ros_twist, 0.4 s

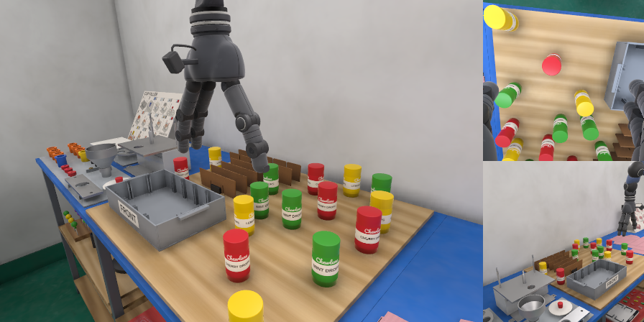R 705 -261 253, 0 0 -100, 0 100 0, 152, tips 0 -92 177, 15 90 178, -15 90 178. Base. Camera 408 -630 388, 65 69 -32, 72 -69 -5

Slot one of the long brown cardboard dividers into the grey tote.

twist: {linear: {x: 0.001, y: 0.000, z: -0.012}, angular: {x: 0.00, y: 0.00, z: 0.29}}
gripper: {position: 0.138}
thumb: {thumb_x: 0.000, thumb_y: 0.030, thumb_z: 0.000}
index: {index_x: 0.000, index_y: -0.030, index_z: 0.000}
middle: {middle_x: 0.000, middle_y: -0.030, middle_z: 0.000}
cmd_vel: {linear: {x: 0.000, y: 0.000}, angular: {z: 0.000}}
